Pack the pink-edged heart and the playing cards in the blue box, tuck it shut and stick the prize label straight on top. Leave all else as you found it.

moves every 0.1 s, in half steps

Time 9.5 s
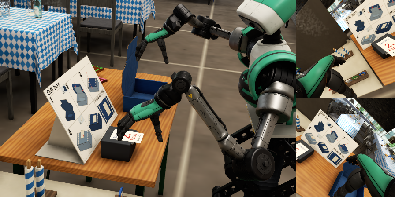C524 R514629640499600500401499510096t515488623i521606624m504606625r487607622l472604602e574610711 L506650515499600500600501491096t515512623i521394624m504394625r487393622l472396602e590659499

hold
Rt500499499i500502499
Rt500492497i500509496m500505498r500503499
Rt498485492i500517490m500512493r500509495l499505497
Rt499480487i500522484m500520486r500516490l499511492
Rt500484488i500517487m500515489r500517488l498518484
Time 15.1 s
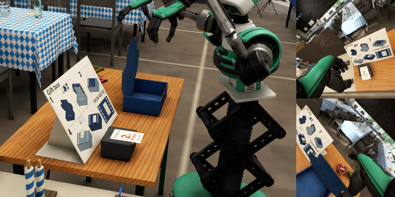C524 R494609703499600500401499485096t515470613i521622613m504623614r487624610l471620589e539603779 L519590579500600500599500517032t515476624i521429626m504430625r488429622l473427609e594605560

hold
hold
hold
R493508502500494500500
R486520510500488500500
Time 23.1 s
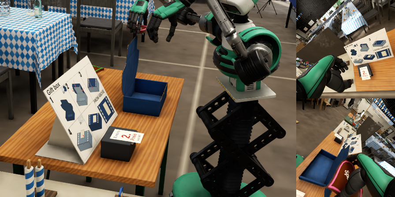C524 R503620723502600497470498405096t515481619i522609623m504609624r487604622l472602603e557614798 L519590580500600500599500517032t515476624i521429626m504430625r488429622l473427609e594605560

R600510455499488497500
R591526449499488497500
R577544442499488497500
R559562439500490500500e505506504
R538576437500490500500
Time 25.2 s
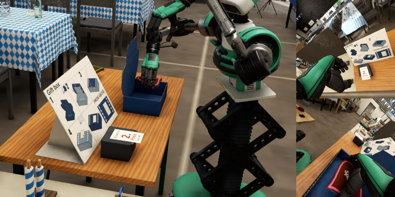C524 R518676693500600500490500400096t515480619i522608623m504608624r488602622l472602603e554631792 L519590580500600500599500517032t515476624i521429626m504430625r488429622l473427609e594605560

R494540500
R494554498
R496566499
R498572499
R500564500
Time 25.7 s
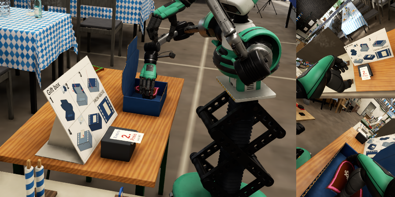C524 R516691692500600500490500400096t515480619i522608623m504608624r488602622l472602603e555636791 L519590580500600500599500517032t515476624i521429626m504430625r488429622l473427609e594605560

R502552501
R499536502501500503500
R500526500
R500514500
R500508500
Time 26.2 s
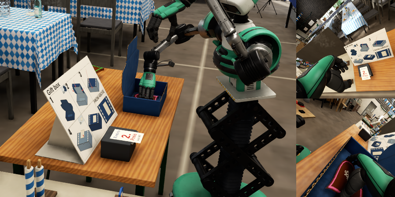C524 R516700693499600500491500400096t515480619i522608623m504608624r488602622l472602603e555640790 L519590580500600500599500517032t515476624i521429626m504430625r488429622l473427609e594605560

hold
Rt498509502i497481504m502495501r501497501
hold
hold
R502500501i498483504r501499500
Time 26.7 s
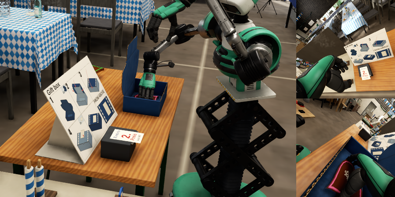C524 R516700693499600500491500400096t515480618i521607623m504608624r488602623l472602603e555640790 L519590580500600500599500517032t515476624i521429626m504430625r488429622l473427609e594605560

hold
R502502501
R503502499
hold
R502502501
R502502501
hold
Rt501505502i499491502m500497500r500499500 L502502494
Rt500499500i500499500m501500500r500499500 L503504482
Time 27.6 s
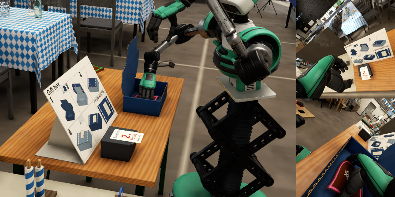C524 R517701692499600500490500400096t516480618i521607623m504608624r488602623l472602603e556640790 L519590579500600500599500517032t515476624i521429626m504430625r488429622l473427609e594605560

R502500501t500499499i500501499m500501499r500501500l500501500 L506510460
R500498500t499499499i500502499m500502499r500502500l500502499 L511516438
R500496500t499499499i500502499m500502499r500503499 L513516431
Rt500498499i500502499m500503499r500503499l500503498 L510506440
R500494500t497493496i500511493m500511493r500512494l500510493 L504492472
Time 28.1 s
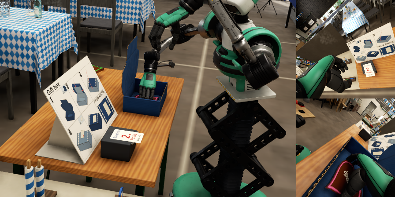C524 R517700692499600500491500400096t516476617i521610621m504611623r487605622l472604602e555640790 L521593566500600500599500517032t515476624i521429626m504430625r488429622l473427609e601607558

Rt499492495i500512492m500512492r500515491l500514489 L498476514
R500492500t500495496i500510493m500510493 L492464548
R500486500r500509494 L489460568
R500468500r500506496l499504496 L490466566e460476515
R500446500e494476506 L493476550e480476511
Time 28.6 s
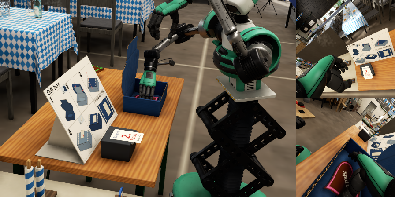C524 R517697693499600500491500400096t515469612i521623613m504623614r487622612l472618591e555639790 L519585576500600500599500517032t515476624i521429626m504430625r488429622l473427609e593603561

R502426492 L496486528e492484506
R505410478 L499492510
R507414463
R508426454
R506446454
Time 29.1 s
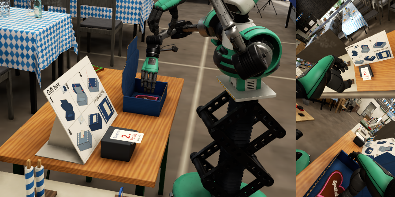C524 R518677686499600500491500400096t515469612i521623613m504624614r487624610l471620590e550633787 L519583580500600500599500517032t515476624i521429626m504430625r488429622l473427609e591601562

R506466460
R504484472
hold
R501498498
hold
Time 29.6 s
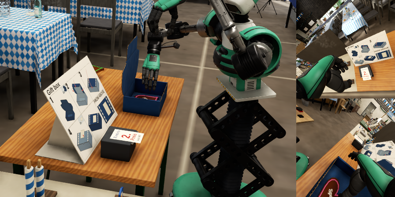C524 R519673680499600500490500400096t515469612i521623613m504624614r487624610l471620590e546633783 L519583579500600500599500517032t515476624i521429626m504430625r488429622l473427609e591601562

hold
hold
hold
R498498499
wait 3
B497501497
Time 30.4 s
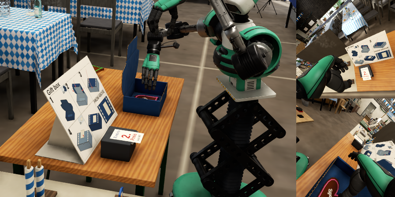C524 R519672680499600500491500400096t515469612i521623613m504624614r487624610l471620590e546633783 L519583579500600500599500517032t515476624i521429626m504430625r488429622l473427609e591601562

B490504489
B478510477
B467516465
B458521455
L513496498 B452525448
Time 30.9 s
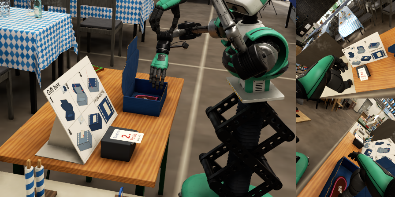C524 R531672686500600500481500402096t515469612i521623613m504624614r487624610l471620590e568633785 L522583586500600500600500507032t515476624i521429626m504430625r488429622l473427609e593601561

B447527443
B446527442
B448526444
B453524449
B460520456
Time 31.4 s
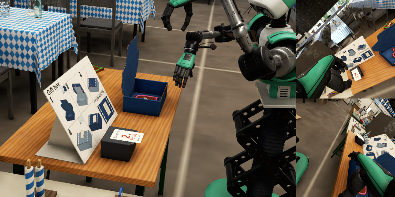C524 R561672693499600500463500407096t515469612i521623613m504624614r487624610l471620590e616633784 L533583596499600500599501488032t515476624i521429626m504430625r488429622l473427609e597601558

B470515467
B481509479
hold
hold
hold
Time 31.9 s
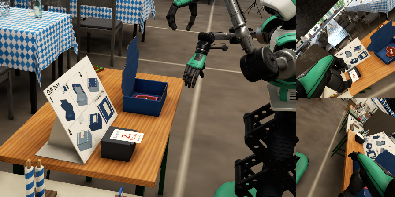C524 R571672694499600501457500410096t515469612i521623613m504624614r487624610l471620590e632633781 L537583599499600500598501481032t515476624i521429626m504430625r488429622l473427609e598601558

hold
hold
hold
hold
hold
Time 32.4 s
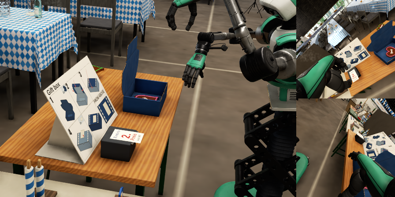C524 R571672694499600501457500410096t515469612i521623613m504624614r487624610l471620590e632633781 L536583599499600500598501481032t515476624i521429626m504430625r488429622l473427609e598601558

hold
hold
R496498505500506500500i500499501m500499501r500499501l500498502
R490496512500514500500t500506504i500494505m500493505r500493505l501493506
R478496523500526500500t500512507i500488508m500488508r500488508l501489509
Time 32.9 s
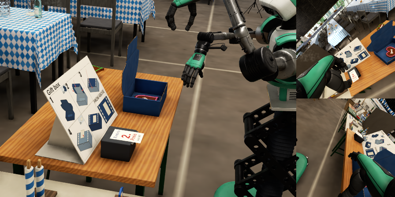C524 R570672695499600501454500411096t515470612i521622614m504623615r487624611l471618592e632633781 L536583600499600500598500481032t515476624i521429626m504430625r488429622l473427609e598601558

R468496534500536500500i500487508m500488508r500488508l500488509
R461496546500546500500t500507504i500487507m500488506r500488507l500490506
R456496555500554500500t500504503i500489505m500488504r500488504
R451500562500558500500t500504503i500489503m500488502r500488502l500496502
R448506568500558500500t500506503i500492501m500493501r500494500
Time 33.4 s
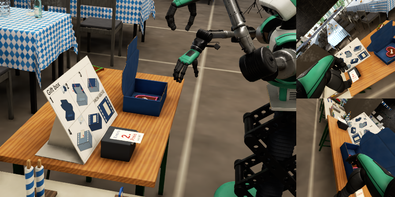C524 R559671707500600500421500438096t515483621i521601625m504602625r487602622l473597606e636632784 L536583600499600500598500481032t515476624i521429626m504430625r488429622l473427609e598601558

R444512573502556501500t500509503m500496500r500496500
R443516577502556501500t500507502i499500500m500499500
R442522580502556501500t500505502i500497501m500498500l499502499
R439528582500556500500t500505501i500499500m500499500
R439534584500556500500t500508501i500497500m500499500e486506491
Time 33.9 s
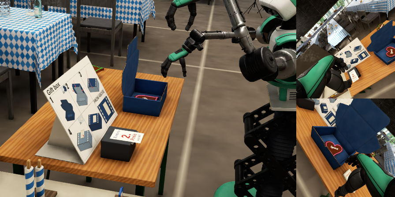C524 R545676727500600500401500484088t515493624i521596626m504597625r487598622l473595607e636633783 L536583600499600500598500481032t515476624i521429626m504430625r488429622l473427609e598601558

R440536586502554501500t500515502i500494501m500497500
R447534578502550501500t500520501i500491501m500494500
R455530566502542501500t500496499i500503500m500501500
R467524546502530501500i500507499m500503500
R480516531502520501500
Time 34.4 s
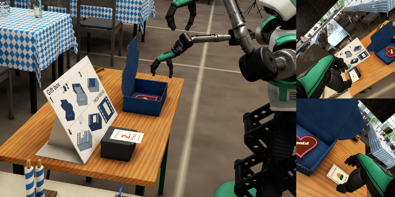C524 R532684745500600500403500524079t515501625i521595626m504596625r487598622l473595607e631636780 L536583600499600500598500481032t515476624i521429626m504430625r488429622l473427609e597601558

R491508514
R496502505
hold
hold
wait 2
R500506500
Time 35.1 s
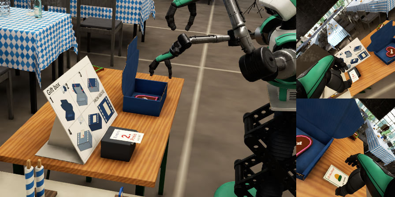C524 R531685747500600500404500527086t515496624i521597626m504597625r487598622l473595607e631636779 L536583600500600500598500481032t515476624i521429626m504430625r488429622l473427609e597601558

R503516499
R503528499
R501536498
R501544498
R501544498499502502500
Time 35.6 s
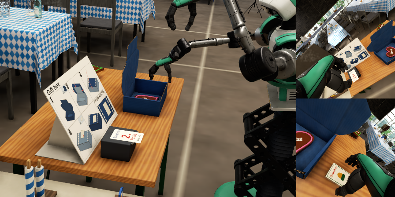C524 R531692747500600500404500527086t515496624i521597626m504597625r487598622l473595607e631639778 L536583600499600500598500481032t515476624i521429626m504430625r488429622l473427609e597601558

R503538499
R500530500
R500520500
R500514500
hold
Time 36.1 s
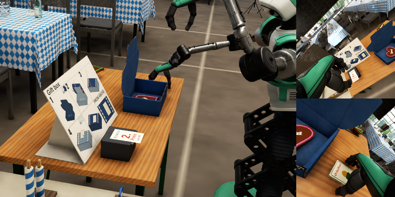C524 R531700747500600500404500528086t515496624i521597626m504597625r487598622l473595607e631642777 L536583600499600500598500481032t515476624i521429626m504430625r488429622l473427609e597601558

hold
hold
Rt500503500i500498500m500497500r500497500l500497501
Rt500509500i500492500m500492500r500492500l500491502
Rt500512500i500489500m500488500r500488500l500487502
Rt500512500i500489500m500488500r500488500l499490500
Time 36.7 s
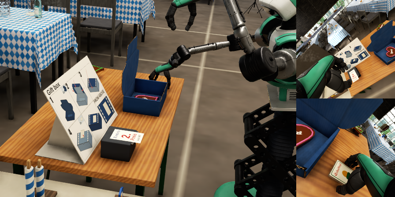C524 R531700747499600500404499528075t515502624i521592626m504592625r488593622l473587610e631642777 L536583600499600500598500481032t515476624i521429626m504430625r488429622l473427609e597601558

Rt500511500i500489500m500488500r500488500l499494499
Rt500511500i500489500m500488500r500488500l499493499
Rt499500500i500488500m500492500r500489500l500496500
Rt500504500i500500499m500500499r500500499l500501500
Rt500515498i500498499m500500499r500499500
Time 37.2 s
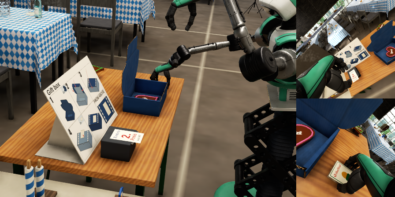C524 R531700747500600500404499528055t515507625i521577626m504578626r487577622l472576609e631642777 L536583600500600500598500481032t515476624i521429626m504430625r488429622l473427609e597601558

Rt501526497i500496499m500500499
Rt501524496i500492499m500496499r500498500 L499500502
R500494500t500523497i500487499m500492499l500498500 L494508506504500499500
R500486500m500491499l500497500 L486516512507498498500
R500470500e496484505 L471532520513498498500
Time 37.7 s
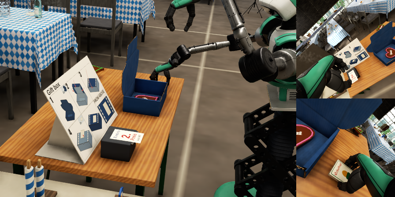C524 R531699747500600500404500528052t516513624i521581625m504581625r487580622l472577609e631641777 L535585601500600502598500481032t515476624i521429626m504430625r488429622l473427609e597602558

R499454496500498500500t499523496 L459544531520498498500
R495438488 L448558540526496498500
R491428476500498500500 L440568546530494497500
R484426457500496500500 L437572549530494497500
R476430442500494500500 L434572551530494497500
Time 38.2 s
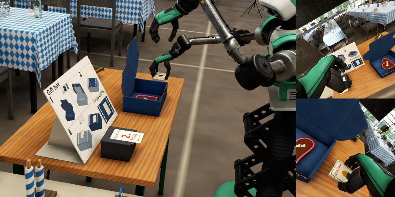C524 R529684742499600500404499526052t516512624i521580626m504580626r487580622l472576609e628637777 L521600612503597524599501485032t515476624i521429626m504430625r488429622l473427609e595609559

R472444422501494498500 L434572551532494497500
R471456411501494498500e442488457 L436574551532496497500
R470472401500494500500e441492448 L436572551532494497500
R471482399500494500500e443496441 L436572551532494497500
R471494397500496500500e445502433 L436572551532494497500
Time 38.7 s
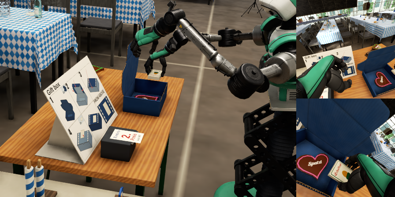C524 R521674719500600500402500521052t516512624i521580626m504580626r487580622l472576609e614635765 L504618626504587549599501490032t515476624i521429626m504430625r488429622l473427609e591619563

R471498397499496502500e450500430 L436574551530494497500
R475504404499496502500e457500435 L435574553530494497500
R479502420 L436570551530494499500
R486504443500498500500 L442566547528494498500
R491500462 L450554541523496499500
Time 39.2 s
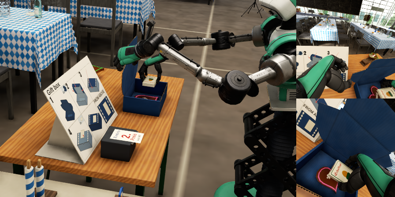C524 R515675698500600500402500519052t516512624i521580626m504580626r487580622l472576609e604635750 L488635639504571570600500494032t515476624i521429626m504430625r488429622l473427609e585629574

R497500482 L465540531519496500500
R500498494 L477524520513496500500
L489510509e498502508
Le500496500
L501500498
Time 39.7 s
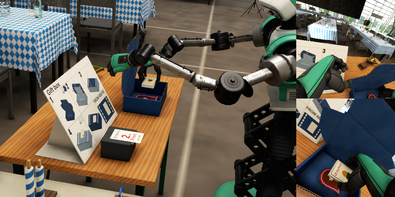C524 R515675695500600500402500518052t516512624i521580626m504580626r487580622l472576609e603635748 L482641644504564576600500496032t515476624i521429626m504430625r488429622l473427609e583632579

hold
R500502500
R500512500
R499524502t498523496m501492498r501497499
R497544501
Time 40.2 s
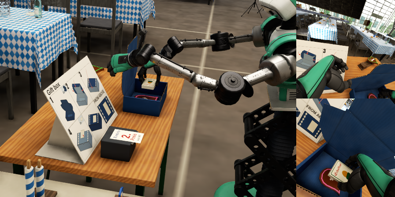C524 R515677695500600500402500518052t515512624i521580626m504580626r487580622l472576609e603636748 L482641644503564576600500496032t515476624i521429626m504430625r488429622l473427609e583632579

R497558501
R498566499
R498560499
R501548498
R502532501t501523496r500497500
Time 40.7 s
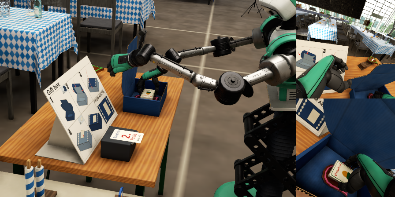C524 R514691695500600500402500518052t514512624i521580626m504580625r488581621l472576609e605642745 L482641644503564576600500496032t515476624i521429626m504430625r488429622l473427609e583632579

R502518501
R500510500
R500504500
hold
hold
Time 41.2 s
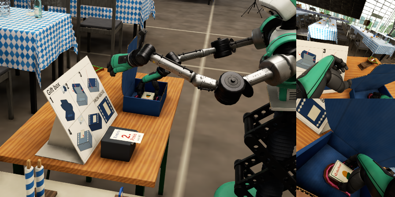C524 R514695695500600500402500518052t514512624i521580626m504580625r488581622l472576609e605643745 L482641644503564576600500496032t515476624i521429626m504430625r488429622l473427609e583632579

Rt501518498i499491499m500494499r500498500
Rt500506500i500497500m500498500r500499500
R500496500t500499500i500501500m500501500r500501500l500501500
Rt500499500i500501500r500502500l500502500
R500494500t500499500i500502500m500502500r500502500l500503500
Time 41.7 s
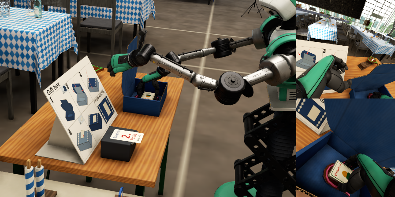C524 R514695696500600500402500518056t515510625i521581626m504582626r488582622l472576609e605643745 L482641644503564576600500496032t515476624i521429626m504430625r488429622l473427609e583632579

Rt500498500i500502500m500502500r500503500l500503500
R502494501t500495500i500506500m500505500r500506500l500507500
R502494501t500491500i500509500m500509500r500509500l500515498e497492503
R500490500t500493500
R500482500t500497500
